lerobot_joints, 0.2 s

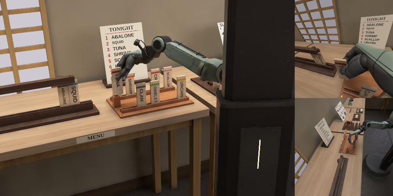R joints -51 2 106 11 -54 40, 382 500 176, -21 62 -76, 93 37 5, 4, tips 20 44 148, 27 67 150, 5 67 150, -16 61 145. Torso joints 826. Camera -1300 333 757, 92 2 -38, 1 -100 -4
{"j1.pos": -51.0, "j2.pos": 1.6, "j3.pos": 106.2, "j4.pos": 10.7, "j5.pos": -53.7, "j6.pos": 40.5, "grip.pos": 3, "thumb_x.pos": 19.6, "thumb_y.pos": 44.3, "thumb_z.pos": 148.4, "index_x.pos": 27.2, "index_y.pos": 66.7, "index_z.pos": 150.3, "middle_x.pos": 4.8, "middle_y.pos": 67.1, "middle_z.pos": 149.7, "ring_x.pos": -16.1, "ring_y.pos": 60.6, "ring_z.pos": 145.2, "t1.pos": 825.8}

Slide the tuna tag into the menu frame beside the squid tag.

{"j1.pos": -53.9, "j2.pos": 7.5, "j3.pos": 99.8, "j4.pos": 7.9, "j5.pos": -52.7, "j6.pos": 43.7, "grip.pos": 0, "thumb_x.pos": 21.7, "thumb_y.pos": 64.4, "thumb_z.pos": 140.7, "index_x.pos": 26.2, "index_y.pos": 54.3, "index_z.pos": 145.1, "middle_x.pos": 5.4, "middle_y.pos": 61.8, "middle_z.pos": 147.1, "ring_x.pos": -16.1, "ring_y.pos": 60.6, "ring_z.pos": 145.2, "t1.pos": 825.8}
